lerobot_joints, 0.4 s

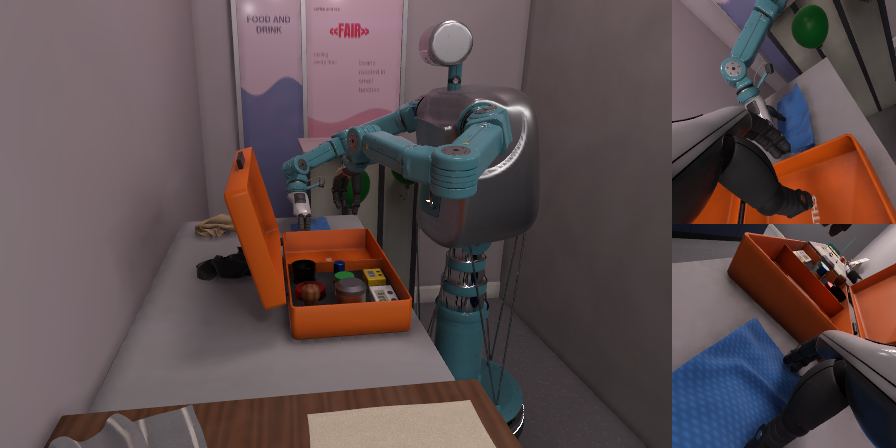R joints 73 27 -81 77 97 -55 -50, 513 -54 815, 0 0 -100, 1 100 0, 96, tips 15 -11 123, 21 104 125, 4 104 126. L joints 81 58 -74 127 85 -59 -3, 406 132 963, 0 0 -100, -34 94 0, 55, tips 15 -12 125, 21 -82 126, 4 -82 126. Torso joints 277. Base. Camera 620 1407 1340, -13 -94 -31, -99 14 0
{"right_j1.pos": 73.4, "right_j2.pos": 26.9, "right_j3.pos": -81.4, "right_j4.pos": 77.0, "right_j5.pos": 96.8, "right_j6.pos": -55.1, "right_j7.pos": -50.4, "right_grip.pos": 100, "right_thumb_x.pos": 14.8, "right_thumb_y.pos": -10.8, "right_thumb_z.pos": 123.4, "right_index_x.pos": 21.1, "right_index_y.pos": 103.9, "right_index_z.pos": 124.8, "right_middle_x.pos": 4.0, "right_middle_y.pos": 103.7, "right_middle_z.pos": 125.5, "left_j1.pos": 81.4, "left_j2.pos": 57.9, "left_j3.pos": -73.8, "left_j4.pos": 127.1, "left_j5.pos": 85.3, "left_j6.pos": -59.4, "left_j7.pos": -3.2, "left_grip.pos": 57, "left_thumb_x.pos": 15.1, "left_thumb_y.pos": -11.9, "left_thumb_z.pos": 124.7, "left_index_x.pos": 21.2, "left_index_y.pos": -81.8, "left_index_z.pos": 125.5, "left_middle_x.pos": 4.4, "left_middle_y.pos": -82.1, "left_middle_z.pos": 125.7, "t1.pos": 277.3, "forward.pos": 0.0, "left.pos": 0.0, "turn_left.pos": 0.0}

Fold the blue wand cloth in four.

{"right_j1.pos": 74.2, "right_j2.pos": 27.7, "right_j3.pos": -81.2, "right_j4.pos": 78.4, "right_j5.pos": 96.8, "right_j6.pos": -56.0, "right_j7.pos": -49.3, "right_grip.pos": 89, "right_thumb_x.pos": 14.8, "right_thumb_y.pos": 0.2, "right_thumb_z.pos": 124.4, "right_index_x.pos": 21.1, "right_index_y.pos": 93.9, "right_index_z.pos": 125.8, "right_middle_x.pos": 4.0, "right_middle_y.pos": 96.5, "right_middle_z.pos": 125.5, "left_j1.pos": 81.9, "left_j2.pos": 53.6, "left_j3.pos": -74.1, "left_j4.pos": 124.9, "left_j5.pos": 85.3, "left_j6.pos": -60.3, "left_j7.pos": -3.8, "left_grip.pos": 63, "left_thumb_x.pos": 15.1, "left_thumb_y.pos": -7.9, "left_thumb_z.pos": 124.7, "left_index_x.pos": 21.2, "left_index_y.pos": -84.8, "left_index_z.pos": 125.5, "left_middle_x.pos": 4.4, "left_middle_y.pos": -85.1, "left_middle_z.pos": 125.7, "t1.pos": 277.2, "forward.pos": 0.0, "left.pos": 0.3, "turn_left.pos": 0.0}
